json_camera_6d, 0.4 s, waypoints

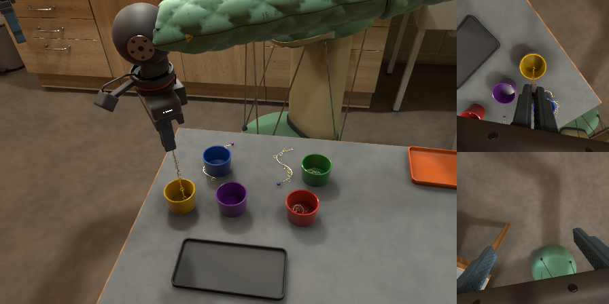R -512 -300 932, 7 73 68, -50 -57 66, 110. L -110 -19 703, 7 73 68, -42 -60 68, 6. Camera 634, -7 -73 -68
{"right": {"position": [-0.512, -0.300, 0.932], "rotation": [-0.865, 0.383, -0.324, -0.497, -0.568, 0.656], "gripper": 0.110}, "left": {"position": [-0.110, -0.019, 0.703], "rotation": [-0.903, 0.334, -0.268, -0.423, -0.597, 0.682], "gripper": 0.006}}

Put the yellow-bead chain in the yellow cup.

{"right": {"position": [-0.512, -0.300, 0.932], "rotation": [-0.865, 0.382, -0.324, -0.497, -0.567, 0.657], "gripper": 0.110}, "left": {"position": [-0.103, 0.050, 0.767], "rotation": [-0.904, 0.332, -0.269, -0.422, -0.597, 0.682], "gripper": 0.000}}
